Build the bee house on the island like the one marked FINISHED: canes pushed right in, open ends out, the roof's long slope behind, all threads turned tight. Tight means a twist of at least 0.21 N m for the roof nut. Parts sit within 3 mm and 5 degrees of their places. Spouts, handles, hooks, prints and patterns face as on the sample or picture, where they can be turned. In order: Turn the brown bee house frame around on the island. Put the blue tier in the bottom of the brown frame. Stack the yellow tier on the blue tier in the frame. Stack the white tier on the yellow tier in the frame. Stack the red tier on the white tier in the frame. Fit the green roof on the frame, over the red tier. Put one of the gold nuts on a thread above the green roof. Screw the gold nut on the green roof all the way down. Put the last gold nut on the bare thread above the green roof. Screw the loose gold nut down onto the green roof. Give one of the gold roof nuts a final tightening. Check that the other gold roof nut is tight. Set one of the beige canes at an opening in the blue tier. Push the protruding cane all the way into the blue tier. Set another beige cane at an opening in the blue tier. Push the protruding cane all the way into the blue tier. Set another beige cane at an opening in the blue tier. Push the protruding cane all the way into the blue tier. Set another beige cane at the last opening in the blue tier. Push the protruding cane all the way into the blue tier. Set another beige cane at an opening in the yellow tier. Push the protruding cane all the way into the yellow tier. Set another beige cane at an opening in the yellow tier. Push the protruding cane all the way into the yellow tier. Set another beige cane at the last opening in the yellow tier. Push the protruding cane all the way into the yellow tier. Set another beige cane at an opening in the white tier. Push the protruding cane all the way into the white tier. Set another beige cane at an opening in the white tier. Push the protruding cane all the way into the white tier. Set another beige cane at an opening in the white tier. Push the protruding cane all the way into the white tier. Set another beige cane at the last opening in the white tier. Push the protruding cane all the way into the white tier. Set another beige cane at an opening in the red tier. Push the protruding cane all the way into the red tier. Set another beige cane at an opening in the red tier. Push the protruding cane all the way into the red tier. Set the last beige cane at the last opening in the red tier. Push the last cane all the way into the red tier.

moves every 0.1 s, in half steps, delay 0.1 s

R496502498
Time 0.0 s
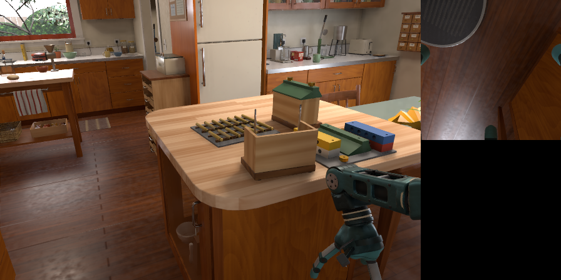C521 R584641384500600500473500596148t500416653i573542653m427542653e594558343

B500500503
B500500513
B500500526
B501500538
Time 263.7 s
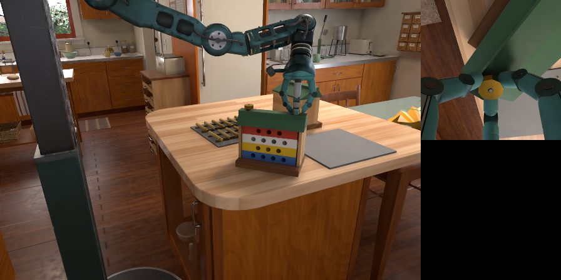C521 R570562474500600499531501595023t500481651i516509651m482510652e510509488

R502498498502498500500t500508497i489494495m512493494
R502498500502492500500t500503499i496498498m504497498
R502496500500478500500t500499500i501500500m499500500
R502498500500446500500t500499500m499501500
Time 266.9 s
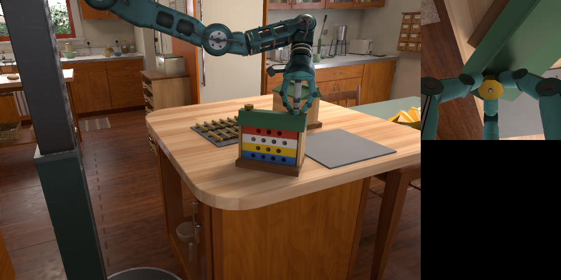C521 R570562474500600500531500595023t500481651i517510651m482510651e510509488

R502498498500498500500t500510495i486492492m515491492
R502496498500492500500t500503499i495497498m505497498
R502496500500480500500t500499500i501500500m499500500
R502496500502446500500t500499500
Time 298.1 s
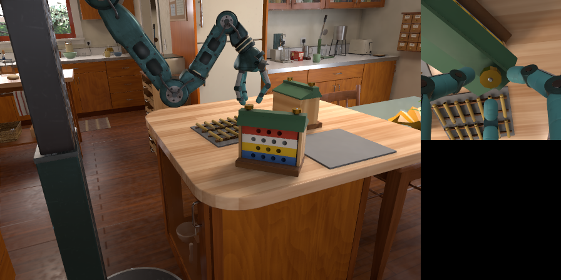C521 R535556490500600500403500524044t500470653i527515653m474515652e475548489

R500520500
R500524500
R500522500
R500512500
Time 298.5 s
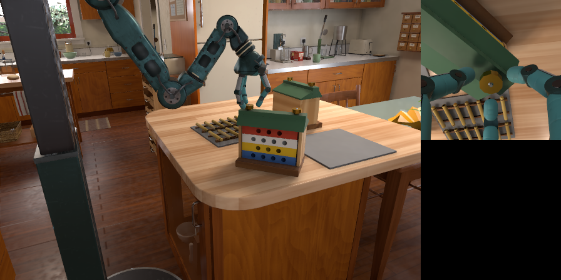C521 R535561490499600500403499524044t500470653i527515653m474515652e472550489

hold
hold
R500500500500502500500t500504500i496498500m503499501
R500500500498506500500t500510500i491495500m507496501
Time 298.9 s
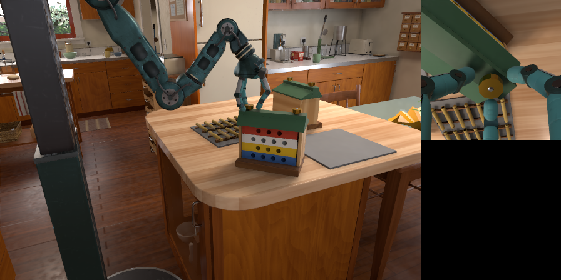C521 R535562490500600500403500525043t500471653i526515653m474515652e471550489

R500500500498506500500t500511500i490494500m510494500
R500500500500506500500t500507498i491495497m508495497
R500500500500506500500t500502500i498499500m502499500
R500500500500510500500t500506498i493496497m508496497
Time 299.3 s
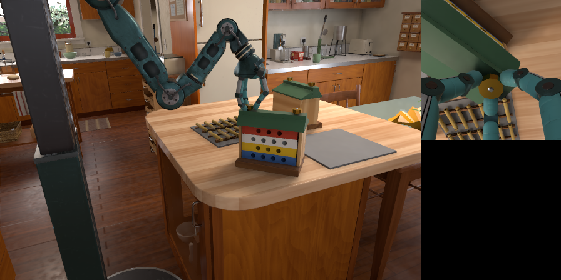C521 R535562490500600500404500529027t500479652i518511652m481511652e472550489

R500498500500534498500t500515494i483490491m518489491
R500498500500556500500t500523488i472484482m528484482
R502498500500542500500m528484482
Rt500519490i475485484m524486485
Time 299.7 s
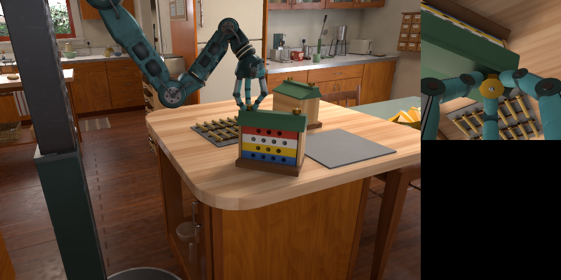C521 R536562491500600500416500555022t500482652i518510652m484510652e473549491

Rt500516492i476486486m521488488
Rt500515492i477487487m520489488
R498498500500508500500t500514493i479488488m518489490
R498498500500534500500m518490490
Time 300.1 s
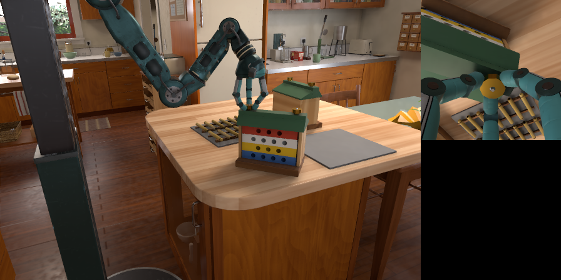C521 R536562491500600500418500557022t500482652i518510652m483510652e473549491

R498498500500554500500i480488488
R498498500500542500500m517491490
hold
hold
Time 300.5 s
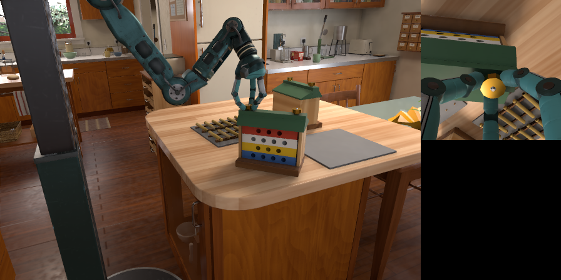C521 R536562490500600500435500576023t500482652i519511652m484509652e476547493

R496498500500498500500t500510495i484490492m513493493
R496496500500494500500t500504499i494497498m505498498
R496496500500492500500t500499500i501500500m499500500
R496498500500486500500t500499500i501501500
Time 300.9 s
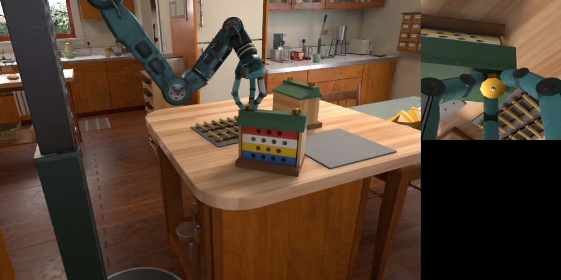C521 R536562490500600500432500573025t500481652i519511653m482510652e475547493

R498498500500460500500t500499500i502501500m499501500
R498500500500434500500t500498499i502501499m499501499
R498500500500420500500t500494500i505503500m495503500
R498500500500422498500t500493500i504502500m495503500
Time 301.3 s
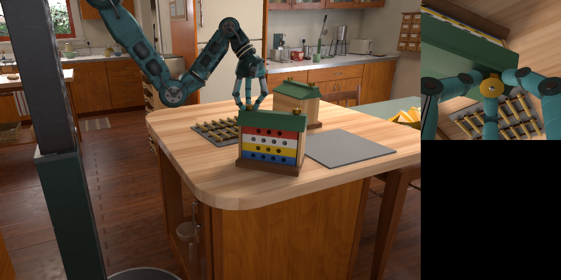C521 R535561491499600500408499538031t500478652i522512652m480512652e472549490

R500498498500452498500
R502500500500482500500
R502500502
hold
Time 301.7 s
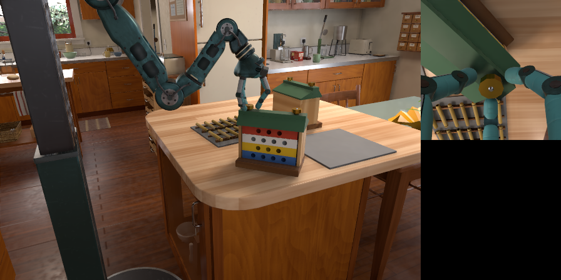C521 R536561490500600499401500516040t500472652i524514653m476514652e471550488

hold
hold
R498500498500504500500t500505500i495497500m505497500
R500502500500506500500m508495500
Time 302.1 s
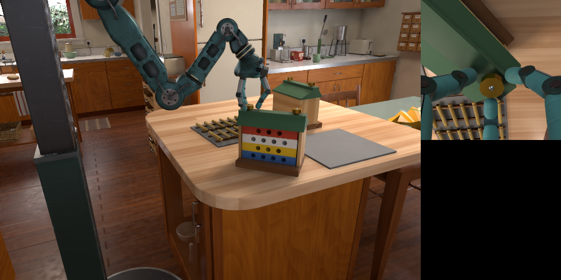C521 R535561490500600499402500518038t500473652i524514653m476514652e471550488

R500502500500506500500i495497500m504498500
R500502500500506500500t500505500i495497500m504497500
R500500500500506500500t500505500m501500500
R500500500500512500500t500502499i495497498m505497498
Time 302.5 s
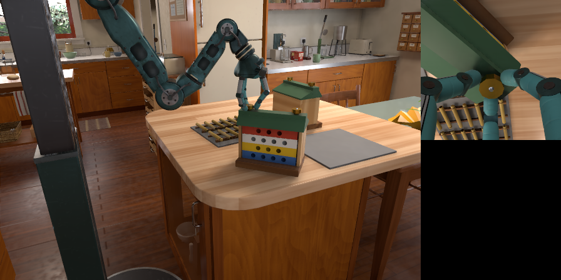C521 R535562490500600500402500522027t500479653i519511653m481511653e471550488

R500500500500538500500t500508495i486492492m514492492
R500500502500562500500t500515491i478487486m523487486
R502498502500546498500
R504498500500518498500t500521489i474485482m528484481
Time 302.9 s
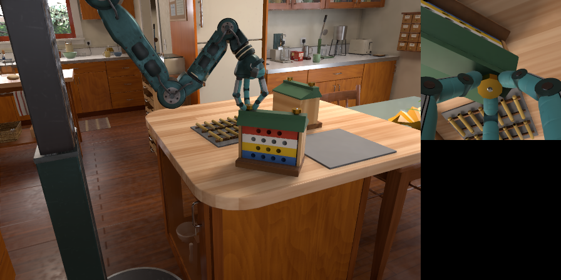C521 R535562491500600500414500551023t500479651i516509651m483510651e472549491

Rt500523488i473485481
R504498498500502500500m527484481
R504498498500508500500t500524487m527484481
R504498498500536500500
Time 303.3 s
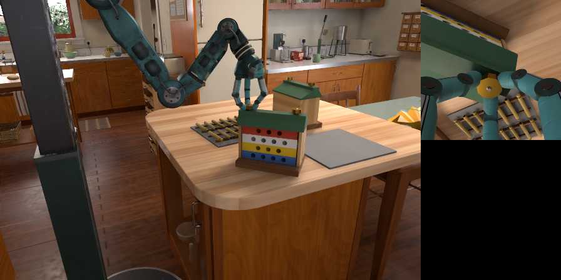C521 R535562491500600500416500554022t500479651i516509651m484509651e473549491

R504498498500562500500
R504498498500548500500
R504498498500520500500
hold
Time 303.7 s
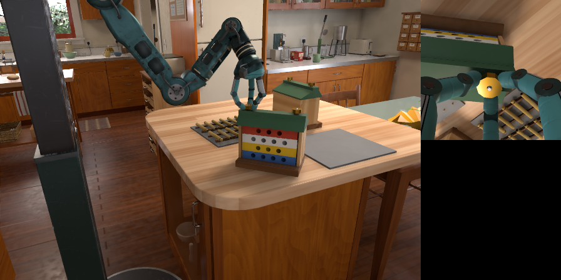C521 R535562491500600500434500575022t500479651i516509651m484509651e475547493

R502498496500504498500t500523487i474484482m526483481
Ri474483482m526483481
Ri474483482m526483481
R504498496500502500500t500518491i480487487m520487487
R502496496500500500500t500506498i493495497m507495497
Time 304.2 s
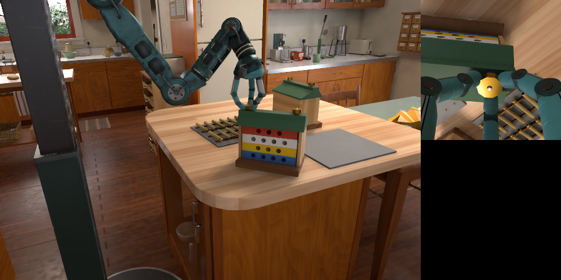C521 R535562491500600500435500576022t500479651i516509651m484509651e475547493

R502496496500496500500t500499500i501500500m499500500
R502496496500492500500t500499500
R502498496500486500500t500498499i501500499m499501499
R500498498500462500500t500497500i501500499m499501499
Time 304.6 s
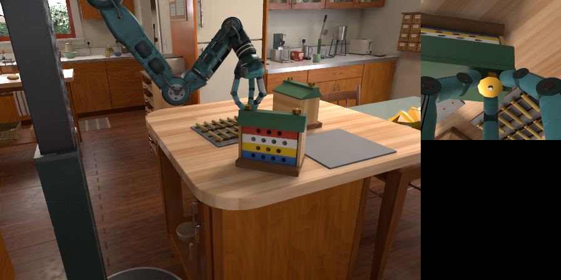C521 R535561491500600500431500572027t500478652i519511652m482511652e475548493

R500500498500434500500i502501499m498501499
R500500498500420500500
R500500498500422500500
R500500500502452500500t500499500i502501500m497502500
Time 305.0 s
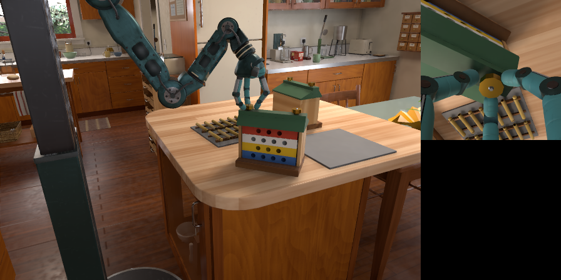C521 R535561490500600499405500531032t500475652i520512651m480512651e472550489

R500500500502482500500t500498501i503502501m497502501
hold
R500500502m498501501
Rt500499500
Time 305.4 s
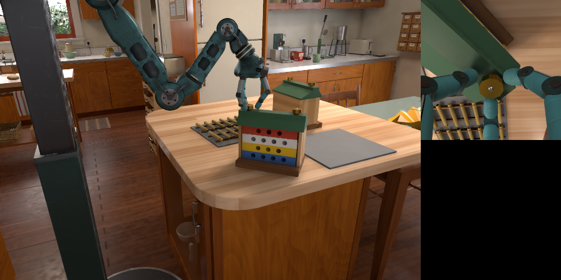C521 R535561490500600500401500517037t500473652i523513652m477513652e471550488

hold
R500500500500502500500t500505500i497498500m503498500
R500502500500504500500t500505500
R500502500500506500500
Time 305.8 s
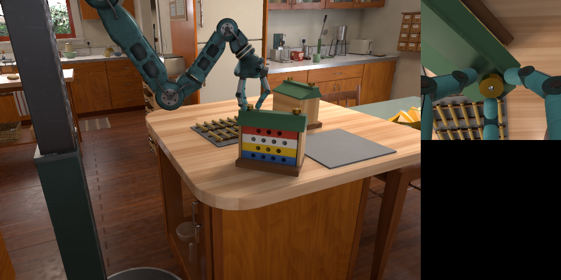C521 R535561490500600500402500518035t500475652i522513652m478513652e471550488

R500500500500506500500t500505500i497498500m503498500
R500500500500506500500i497498500m503498500
R500500500500506500500i497498500m503498500
R500500500500524500500t500499500i497498501m504498501
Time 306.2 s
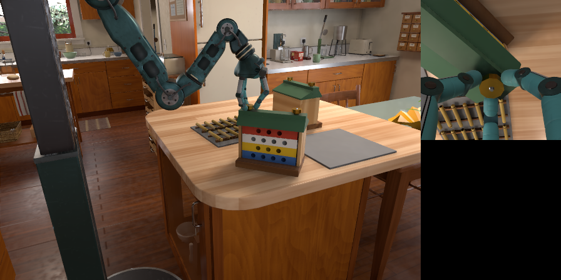C521 R536562491500600500403500522027t500479653i519511652m481511652e471550488

R498500500500558500500t500510496i489494495m510494495
R498500500500562500500t500519490i479488487m521488487
R502500502498532500500t500522488i476486483m525486483
R502498502t500519490i479488486m522487486
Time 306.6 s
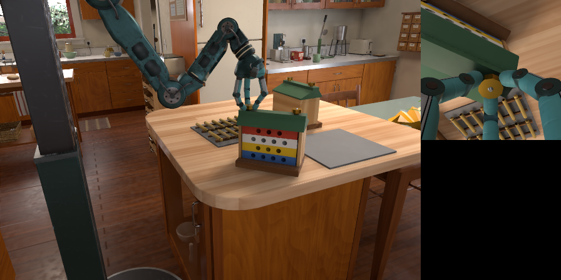C521 R535562490500600500415500553023t500481652i517510652m482510652e473549491

Rt500518491i480488487
Rt500519490i478487486m523487485
R502498502500520498500
R502498502500556498500
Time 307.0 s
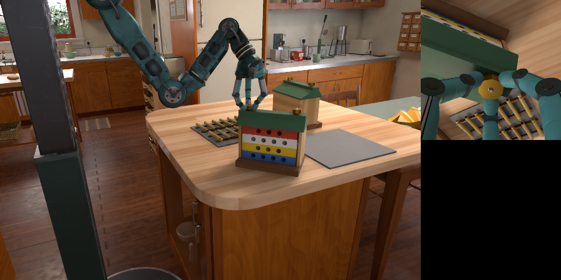C521 R535562490500600500419500558023t500481652i517510652m482510652e473549492

R502498502500562500500
R502498500500536500500
R500498498t500522488i475485483m524486484
Rt500522488i472484481m524486484
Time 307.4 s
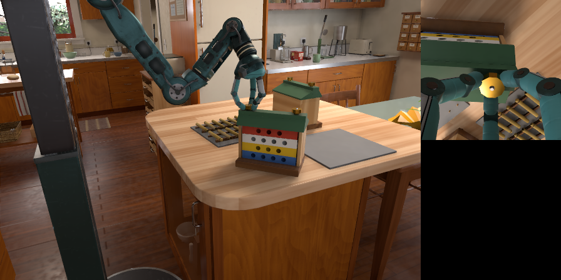C521 R536562491500600500438500578022t500482651i518511652m484509650e476547493

Ri472483481
R498498500500498500500t500511495i485491492m513492493
R498496500500496500500t500499500i500500501m501500500
R498496498500492500500i501500500m499500500
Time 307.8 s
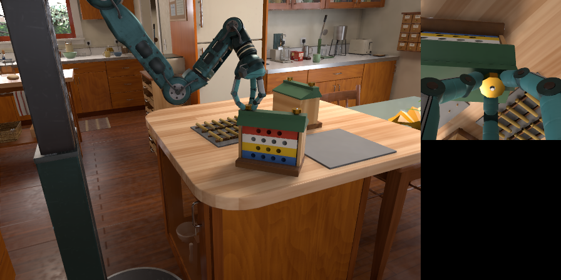C521 R536562491500600500437500577024t500481652i519511652m484509651e476547493

R498498498500492500500t500499500i501501500m499501500
R498498500500474500500t500499499i501501499m499501499
R498498500500442500500t500498499i502501499m499501499
R498500500500420500500t500493500i504503500m495503500
